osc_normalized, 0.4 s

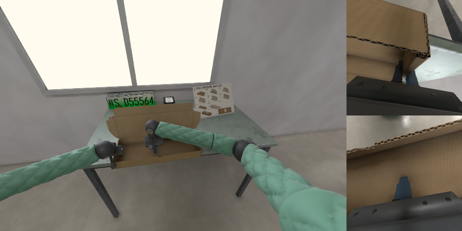R 730 29 875, 1 0 -100, -3 100 0, 0. L 740 270 899, 63 3 -78, -3 100 1, 10. Base. Camera 144 -10 1538, 83 -12 -55, -14 -99 0

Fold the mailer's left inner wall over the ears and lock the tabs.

[0.003, 0.001, -0.002, 0.000, 0.000, 0.000, 1.00, 0.003, -0.002, -0.008, 0.000, 0.000, 0.000, 0.91, 0.000, 0.000, 0.000]
